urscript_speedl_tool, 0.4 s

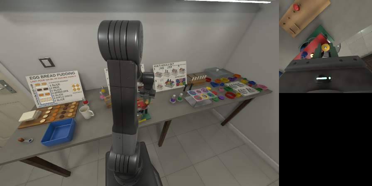R 59 537 520, 0 100 0, 96 0 -27, 26. Base. Camera 685, 0 65 76, 100 0 0

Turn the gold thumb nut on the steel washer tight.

speedl(in_tool([0.000, 0.002, 0.000, -0.02, -0.01, 0.67]), a=5)
rq_move(215)
set_base([0.000, 0.000, 0.000])
